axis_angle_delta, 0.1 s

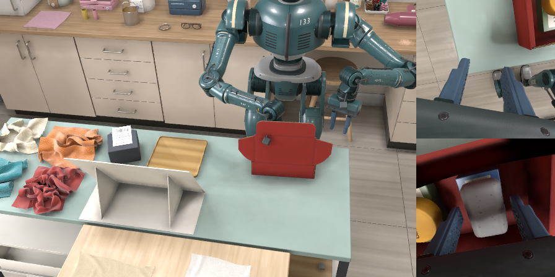R 494 -19 54, -1 0 -100, 4 -100 0, 61. L 416 218 135, 18 -8 -98, -39 -92 0, 41. Base. Camera 1784 63 1273, -73 -19 -66, -19 98 -6

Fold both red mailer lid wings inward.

right position: -0.8 -1.1 5.8; rotation: -0.02 -0.33 0.95 4.3; gripper: 4.0
left position: 0.0 0.0 0.0
